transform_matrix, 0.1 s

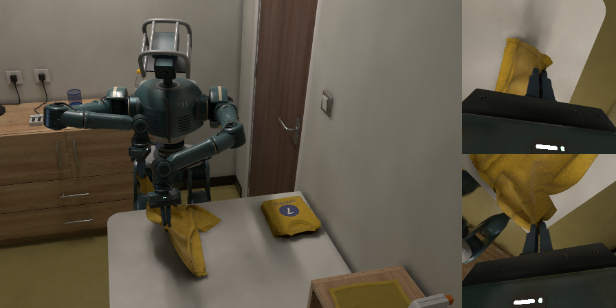R 307 -105 1045, 15 -2 -99, 96 -23 15, 5. L 562 -2 996, 30 6 -95, 21 -98 0, 3. Base. Camera 1883 73 2077, -85 9 -51, 9 100 3
right matrix: 0.234 0.961 0.147 0.307 0.972 -0.234 -0.020 -0.105 0.015 0.148 -0.989 1.045; gripper: 0.005
left matrix: 0.930 0.211 0.300 0.562 0.202 -0.977 0.061 -0.002 0.306 0.004 -0.952 0.996; gripper: 0.003
base: 0.000 0.000 0.000

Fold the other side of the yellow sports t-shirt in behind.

right matrix: 0.216 0.961 0.172 0.306 0.976 -0.217 -0.017 -0.105 0.021 0.171 -0.985 1.078; gripper: 0.007
left matrix: 0.922 0.225 0.315 0.561 0.216 -0.974 0.062 0.004 0.321 0.011 -0.947 1.023; gripper: 0.000
